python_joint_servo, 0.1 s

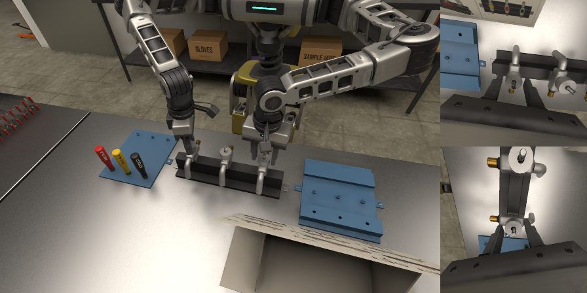R joints 106 19 -124 83 -70 65 120, 495 -96 982, 0 0 -100, 90 43 1, 43. L joints 93 31 -102 93 -88 79 -118, 469 123 981, 0 0 -100, 1 -100 0, 43. Torso joints 483. Base. Camera 896 223 1498, -60 -33 -73, -40 91 -8
right.servo_j([1.857, 0.328, -2.162, 1.456, -1.215, 1.126, 2.097])
right.gripper.move(0.043)
left.servo_j([1.617, 0.549, -1.787, 1.623, -1.543, 1.376, -2.064])
left.gripper.move(0.043)
torso.move(0.483)
base.move(0.000, 0.000, 0.000)

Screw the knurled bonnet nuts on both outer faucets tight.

right.servo_j([1.842, 0.351, -2.107, 1.459, -1.246, 1.174, 1.651])
left.servo_j([1.668, 0.543, -1.827, 1.626, -1.501, 1.362, -1.611])
torso.move(0.474)
